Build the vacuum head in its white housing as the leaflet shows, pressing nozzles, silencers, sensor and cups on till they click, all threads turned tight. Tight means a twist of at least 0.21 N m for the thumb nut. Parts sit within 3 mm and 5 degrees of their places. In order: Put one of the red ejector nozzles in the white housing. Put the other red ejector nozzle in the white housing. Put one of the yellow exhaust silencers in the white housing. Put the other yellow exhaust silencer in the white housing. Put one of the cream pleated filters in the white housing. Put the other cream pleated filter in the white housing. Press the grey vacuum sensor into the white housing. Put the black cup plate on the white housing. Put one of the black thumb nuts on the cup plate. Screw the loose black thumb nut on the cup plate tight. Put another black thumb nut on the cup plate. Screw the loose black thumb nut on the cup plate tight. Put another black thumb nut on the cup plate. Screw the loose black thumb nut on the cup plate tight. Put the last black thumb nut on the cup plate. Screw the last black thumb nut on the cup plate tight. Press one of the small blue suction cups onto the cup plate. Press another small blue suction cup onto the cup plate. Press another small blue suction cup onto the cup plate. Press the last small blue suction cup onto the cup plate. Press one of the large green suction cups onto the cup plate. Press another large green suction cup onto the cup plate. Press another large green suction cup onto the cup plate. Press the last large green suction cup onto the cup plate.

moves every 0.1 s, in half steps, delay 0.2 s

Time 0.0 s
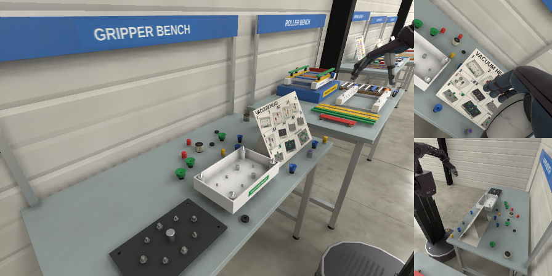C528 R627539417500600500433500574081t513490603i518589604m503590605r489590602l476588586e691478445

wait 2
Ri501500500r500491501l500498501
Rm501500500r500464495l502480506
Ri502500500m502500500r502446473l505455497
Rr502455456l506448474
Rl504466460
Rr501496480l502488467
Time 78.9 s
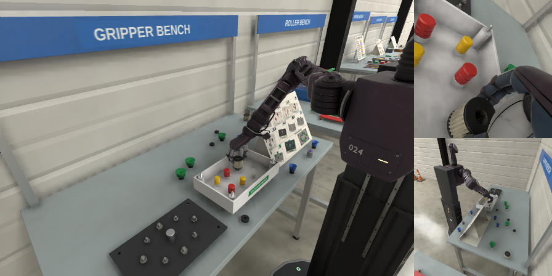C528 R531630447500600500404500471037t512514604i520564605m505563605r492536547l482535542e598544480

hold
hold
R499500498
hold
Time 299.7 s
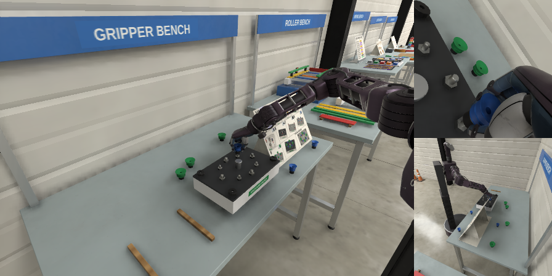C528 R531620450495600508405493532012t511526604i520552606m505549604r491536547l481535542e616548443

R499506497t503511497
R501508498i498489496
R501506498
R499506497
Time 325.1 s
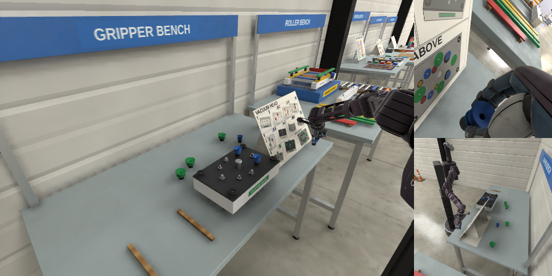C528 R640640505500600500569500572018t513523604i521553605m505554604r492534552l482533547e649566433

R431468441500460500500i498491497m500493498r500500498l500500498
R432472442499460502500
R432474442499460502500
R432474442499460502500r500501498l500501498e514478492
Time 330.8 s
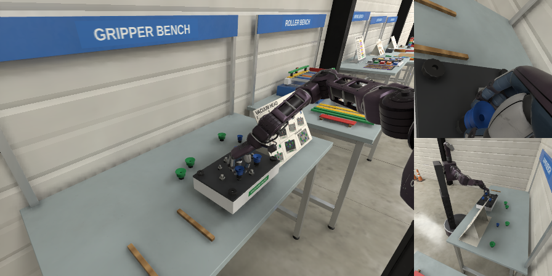C528 R528619412500600500400500498020t512521605i521553606m504554605r492536547l481535542e605549442

R501498498t500491499i500513499m500511499r500500501l500500501
R501496498t500489499i499514499m501513499r500497503l501498504
R501490498t500494500i499510500m501510500r500498505l500499503
R501484498m501504500l501498505
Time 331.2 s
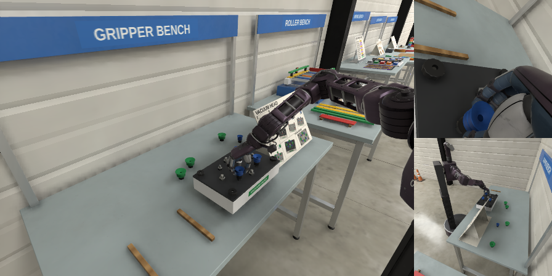C528 R528619412500600500400500498030t512516605i521558606m504558605r492536547l481535542e605549442

R501478498i499500500l500500503
R502476497500498500500r500501503
R501476498r500501503l500500501
R499480497t500501500l500500501
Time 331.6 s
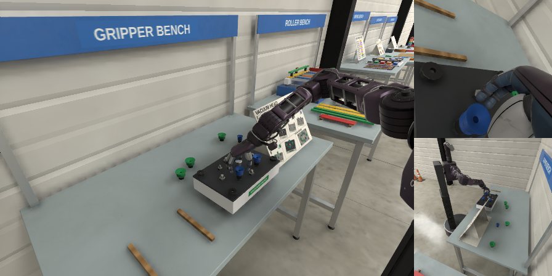C528 R528616412500600500400500498045t512510604i520568605m505568605r492534552l482533548e607548443

R499488497r500500502l500500501
R499494497
hold
Rl501499501
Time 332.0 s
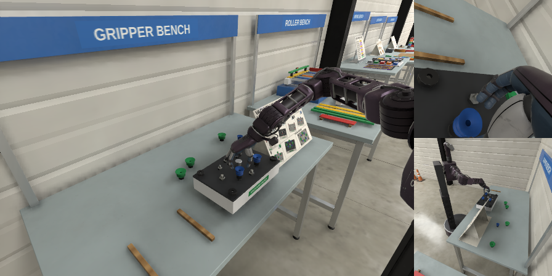C528 R528612412500600500400500497044t512511605i520568605m505568605r492534555l482533549e608548443

hold
Rt500512500i500488500m500489500
hold
Rt500512500i500488500m500488500
Rt501504499i500498500m500498500
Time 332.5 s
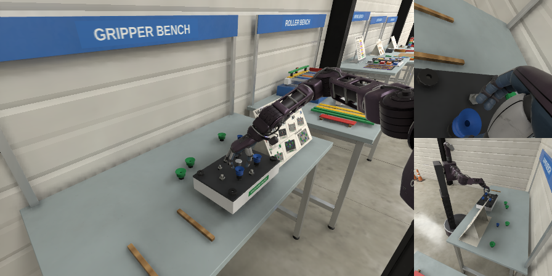C528 R528612412500600500400500497034t512516605i520562605m505563605r492534556l482533550e608547443

Rt502517495i499492498m500492497r500500498l500500499
Rt500503500i500497500m500497500r500499500l500501500
Rm500497501l500500501
Rt500503500i500498500m500498500l500500501
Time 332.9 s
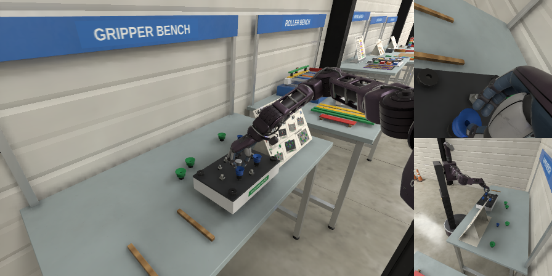C528 R528612412500600500400500497011t513529603i519553604m505553604r492534555l482533550e608547443

Rt502522491i499488496m499489495r500500498l500500498
Rt500498500i501500500m500500501r500501500l500500499
R501504498t499492502m500503502
R501510498i500506502l500500501
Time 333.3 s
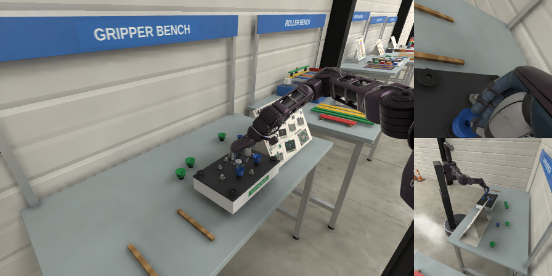C528 R528612412500600500400500497000t514539601i519546603m505547602r492533554l482533549e608547443

R499514497
R499516497
R501518498
R501524498
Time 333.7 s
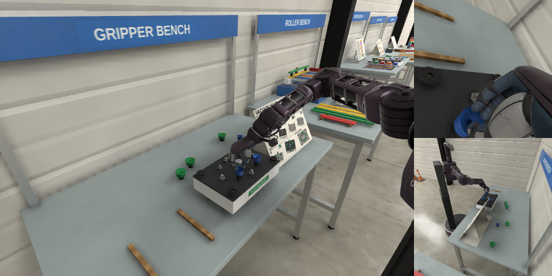C528 R528614412500600500400500497012t512527604i520552605m505551605r492534555l482533550e607548443

R500526500
Rt501500501m501501501
R500518500i501501500
R500508500m501502501
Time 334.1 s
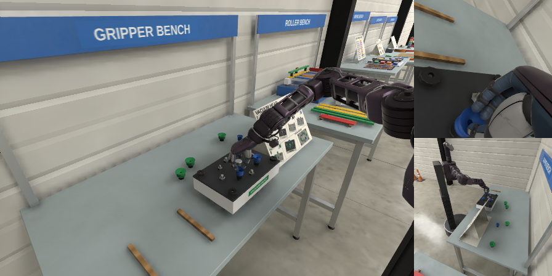C528 R528614412499600500400499497012t512527604i519552605m505551605r492534555l482533550e607548443

R498498499t501499501
R498488499
R499484497
Rm499499500
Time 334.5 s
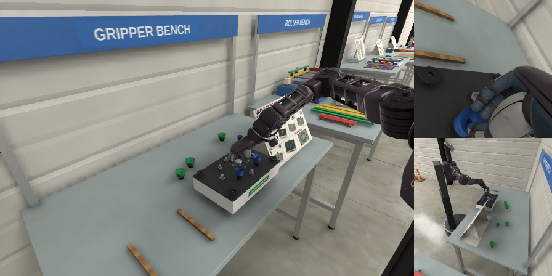C528 R528614412500600500400500497013t513527605i520552605m506553606r492534555l482533550e607548443

R502494497
R501498498t500500499
hold
hold
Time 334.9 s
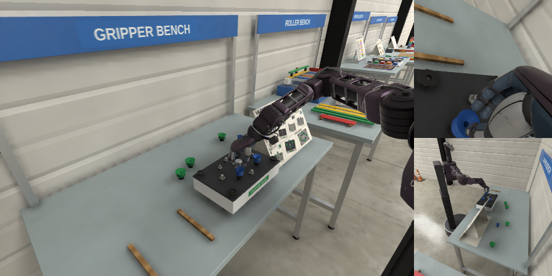C528 R528612412500600500400500497014t513526605i520553605m505552606r492534555l482533550e608547443

R499490497e500494500
R499472497e503480499
R501456498e504468500
R501458498e503466499
R499464497e500468500
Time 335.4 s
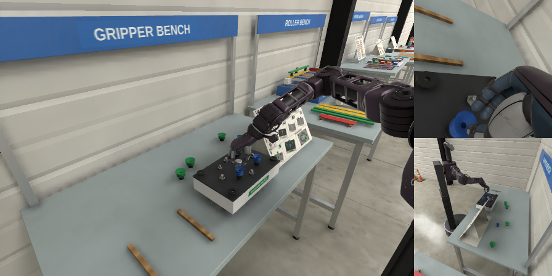C528 R528608412500600500400500497014t513526604i520553605m505552606r492534555l482533550e609544443

R499470497e497468501
R499472497e497466501
R501484498e497472501
hold
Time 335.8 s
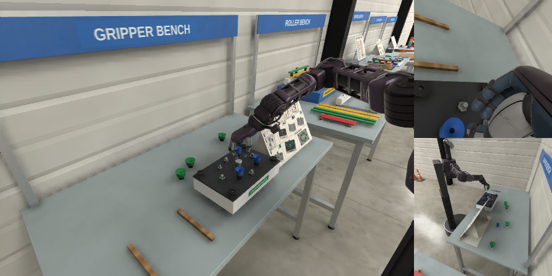C528 R528601412500600500400500497014t513526604i520553605m505552606r492534555l482533550e609539443

hold
hold
hold
R502502504502508501500t500496500i500504500m500504499
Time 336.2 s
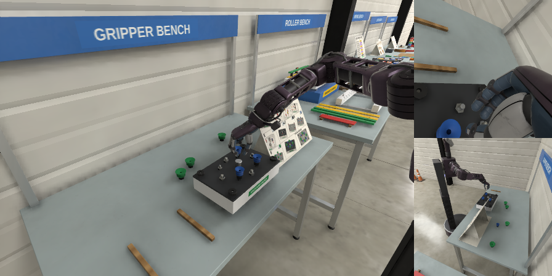C528 R528599412500600500400500497014t513526604i520553605m505552606r492534555l482533550e608535443

R507506511502516501500t500484500i500516500m500516499
R513512517500524500500t500481500i500519500m500520500
R516514524500530500500
R518516525501532498500
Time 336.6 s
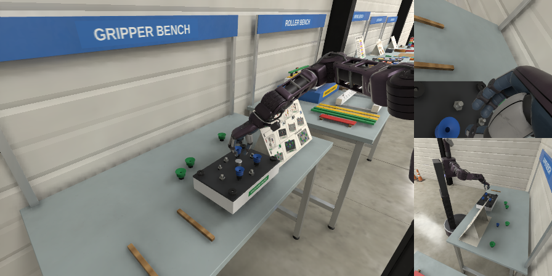C528 R528600413500600500400500502022t513522604i520557605m505557605r492534555l482533550e609535443

R516516524501532498500
R514514520500528500500
R511510516502522501500
R506504509502512501500
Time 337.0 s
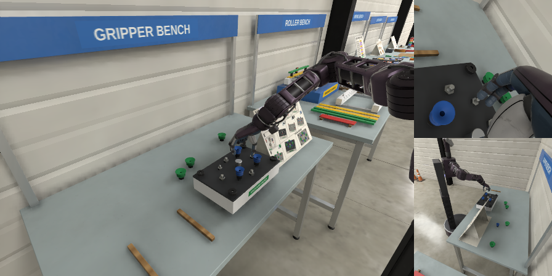C528 R532603419500600500403500524052t513507604i520572605m505572605r492534555l482533550e610535443

hold
hold
R499500497
hold
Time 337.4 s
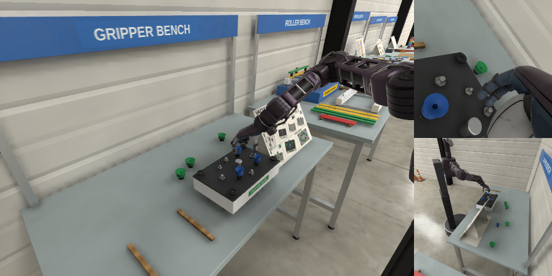C528 R533605421500600501406500534053t513507604i520572605m505572605r492534555l482533550e611535443

B499498501
B497493505
B495486510
B492478516
B490471521
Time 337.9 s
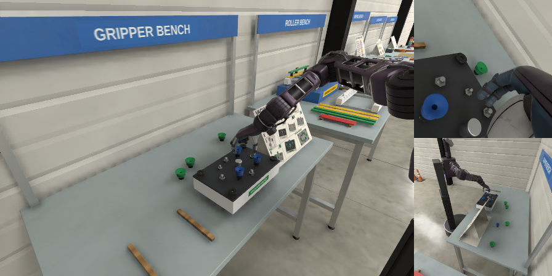C528 R533605422500600501406500533053t513507604i520572605m505572605r492534555l482533550e610535444

B488464526
B485458530
B483453533
B482449536
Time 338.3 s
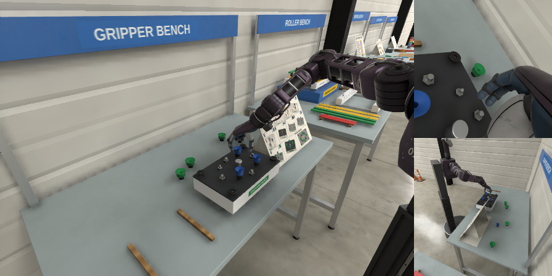C528 R530605430500600501403500525053t513507604i520572605m505572605r492534555l482533550e605535459

B482446538
B481443541
B481441542
B481441542
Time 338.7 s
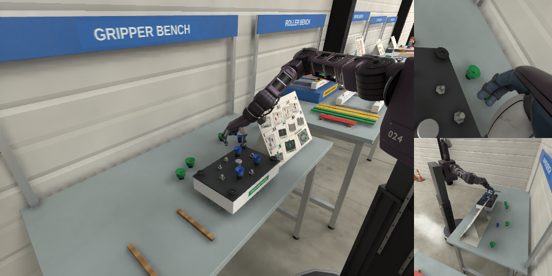C528 R524605441500600501401500514053t513507604i520572605m505572605r492534555l482533550e595535479

B481442541
B481444540
B482447538
B483451535
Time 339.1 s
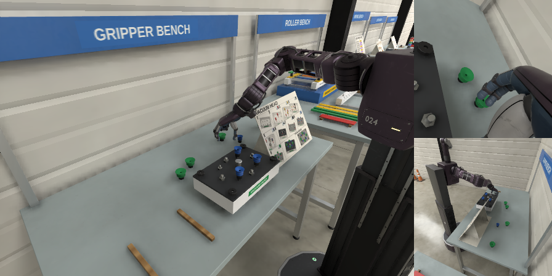C528 R518605452500600500400500503053t513507604i520572605m505572605r492534555l482533550e586535494

B485456531
B486461527
B488467523
B491474519
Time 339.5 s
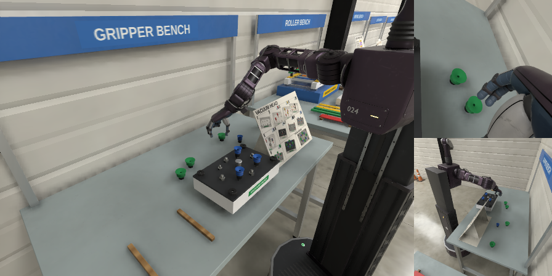C528 R510605460499600500400500492053t513507604i520572605m505572605r492534555l482533550e573535510

B493481514
B496488508
hold
hold
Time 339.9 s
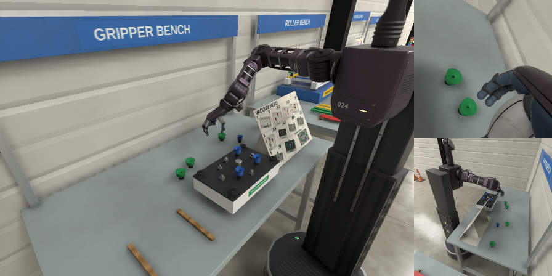C528 R507605464500600500401500487053t513507604i520572605m505572605r492534555l482533550e566535518

hold
hold
hold
hold
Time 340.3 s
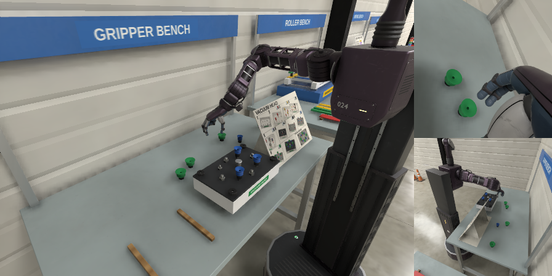C528 R506605464499600501401500487053t513507604i520572605m505572605r492534555l482533550e565535519

hold
hold
R502502508500510500500
R505504520500520500500
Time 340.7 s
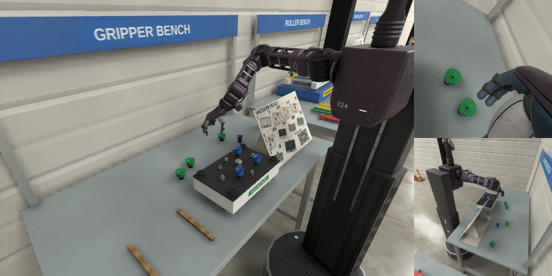C528 R506605464500600500401500487053t513507604i520572605m505572605r492534555l482533550e565535519

R507508531500528500500
R508510537500534500500
R509510539500538500500
R509510539500540500500
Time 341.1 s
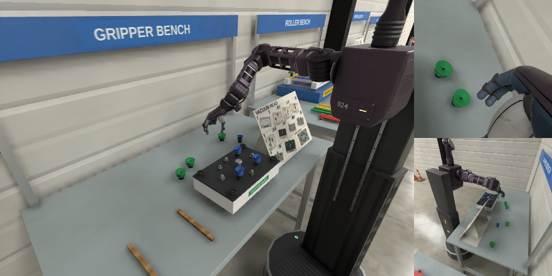C528 R507606469500600500400500502053t513507604i520572605m505572605r492534555l482533550e566534520

R509510539500540500500
R509512541502540499500
R509512541502540499500
R509510541500540500500
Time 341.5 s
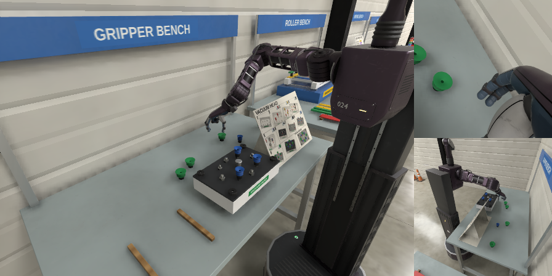C528 R509608478500600500405500530053t513507604i520572605m505572605r492534555l482533550e567534520

R510510543500540500500
R512512547502538499500
R517512551502538499500
R519510554503538501500
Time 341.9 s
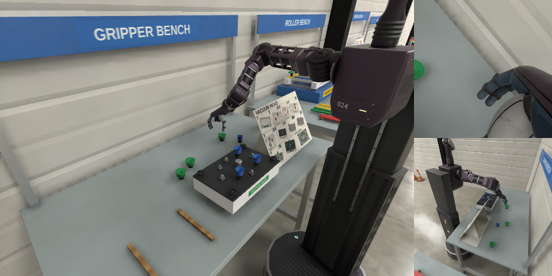C528 R511611487500600500417500556053t513507604i520572605m505572605r492534555l482533550e568534521

R523508554501540502500
R524506548500540500500
R522502540500540500500
R522500536502540499500
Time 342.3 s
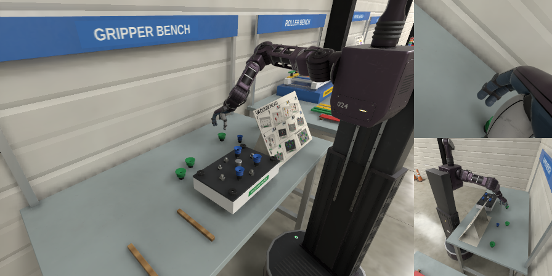C528 R515613499500600500436500577053t513507604i520572605m505572605r492534555l482533550e569532522

R522498529502538499500
R523498526500538500500
R523498526500538500500
R523500526502540499500e495492496
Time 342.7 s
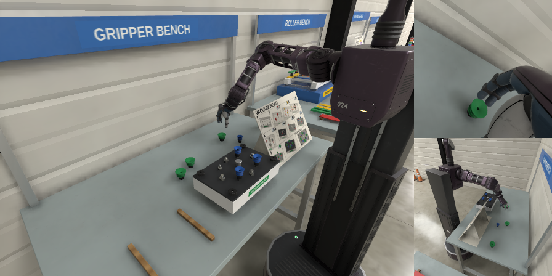C528 R519613506500600500460500592053t513507604i520572605m505572605r492534555l482533550e571532522

R523504523502540499500e489488493
R524510521500540500500e485488490
R524516521500538500500
R524520521500538500500
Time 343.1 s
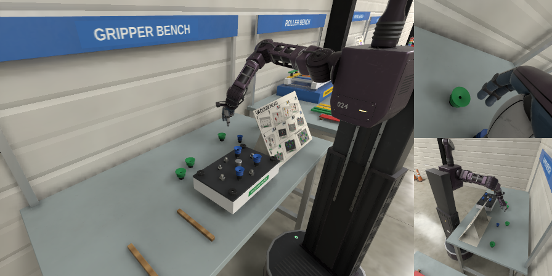C528 R524614512500600500488500599053t513507604i520572605m505572605r492534555l482533550e570530522

R524524521500540500500
R526526519500540500500
R526528519502538499500
R526528519502538499500
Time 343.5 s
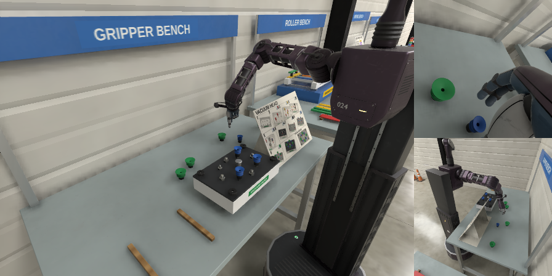C528 R530619517500600500519500598053t513507604i520572605m505572605r492534555l482533550e568531521

R527528518500540500500
R526528517500540500500
R525528518500538500500
R525528518500538500500
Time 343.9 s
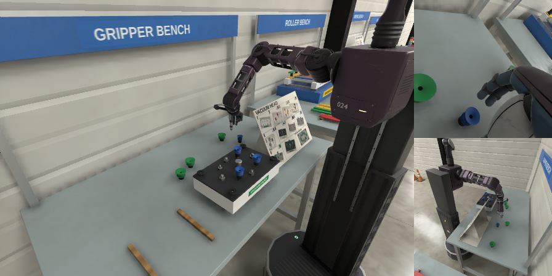C528 R535625521500600500543500590053t513507604i520572605m505572605r492534555l482533550e566532520

R525526518500540500500
R525526518500540500500
R525528518500538500500
R522528517500536500500
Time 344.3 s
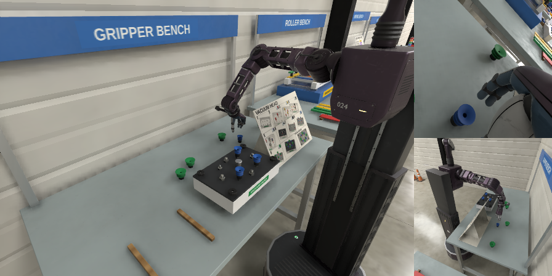C528 R540631525500600500567500574053t513507604i520572605m505572605r492534555l482533550e565535519

R520522514500532500500
R515516510500526500500
R509508504
R503502501500504500500
